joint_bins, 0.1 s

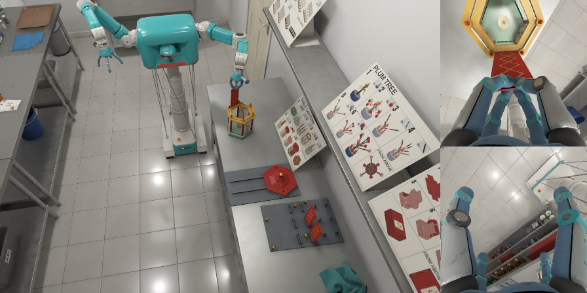R joints 12 144 0 118 -35 78 109, 293 -385 1283, 0 0 -100, 0 100 0, 126, tips 0 -73 123, 72 0 123, 0 72 123, -72 0 123. L joints 84 61 -62 59 -83 99 1, 572 385 1202, 5 -13 -99, 95 -30 8, 1, tips 0 7 122, 8 0 122, 0 -7 123, -7 0 122. Torso joints 560. Base. Camera 1907 43 2451, -58 11 -81, 18 98 0

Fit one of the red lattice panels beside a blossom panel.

128 128 128 128 128 128 128 255 128 128 128 128 128 128 128 128 128 128 128 128 123 128 128 131 127 123 128 0 128 128 128 128 128 128 128 128 128 128 128 128 128 128 128 128
